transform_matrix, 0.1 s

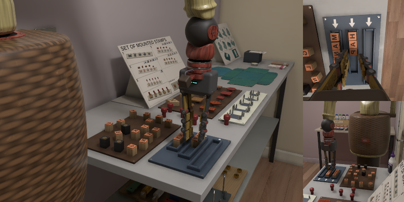R 514 -178 51, 0 1 -100, 4 -100 -1, 26. Camera -181 -488 395, 79 52 -32, 55 -84 1
matrix: 0.999 0.043 0.000 0.514 0.043 -0.999 0.008 -0.178 0.001 -0.008 -1.000 0.051; gripper: 0.026

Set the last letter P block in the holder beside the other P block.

matrix: 0.999 0.043 -0.002 0.496 0.043 -0.999 0.008 -0.159 -0.001 -0.008 -1.000 0.065
